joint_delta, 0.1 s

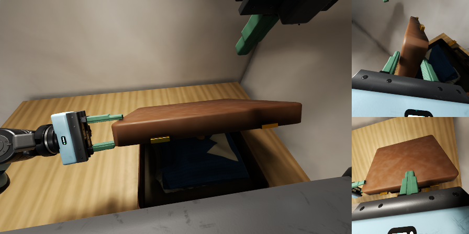R joints 152 42 -84 119 108 -99 -102, 392 -163 1258, 42 0 -91, 2 -100 0, 0. L joints 52 63 -39 133 128 -32 73, 371 99 1085, 12 -99 -10, -65 0 -76, 52. Torso joints 448. Base. Head -8 50. Camera 165 -11 1358, 64 -9 -77, -14 -99 0

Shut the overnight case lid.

L479501507506500505476499 B500500500 E500500
